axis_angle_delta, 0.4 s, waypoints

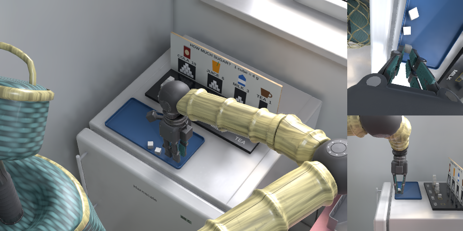R 602 32 897, 0 -1 -100, 100 -6 0, 16. Base. Camera -217 -559 2236, 53 38 -76, 59 -81 0

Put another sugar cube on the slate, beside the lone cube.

position: 15.0 -5.0 1.9; rotation: 0.12 -0.16 0.98 2.1; gripper: 1.4
base: 0.0 0.0 0.0
